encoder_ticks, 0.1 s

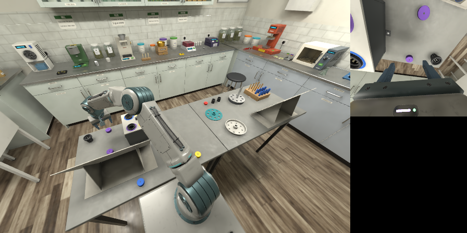R joints -13 54 30 69 -37 50 32, 679 329 1019, 27 8 -96, -30 95 -1, 75. Torso joints 609. Base. Camera -3 116 1623, 64 -30 -71, -42 -91 0
1900,2662,2394,2833,1629,2618,2416,75,609,0,0,2048

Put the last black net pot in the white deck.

1843,2709,2374,2771,1595,2566,2420,75,609,0,0,2048
